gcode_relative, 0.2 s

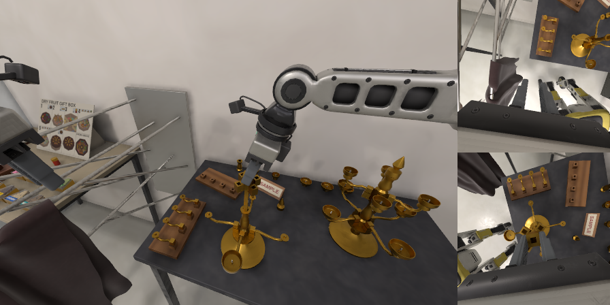R 442 -36 296, 9 29 -95, 95 -30 0, 24. L 335 300 371, 19 -7 -98, -34 -94 0, 24. Base. Head 1 33. Camera 129 2 558, 84 2 -54, 2 -100 0

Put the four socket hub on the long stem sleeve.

T1 G91 G1 X0.1 Y0.2 Z-1.1 A0.0 B0.0 C0.0 S0.0
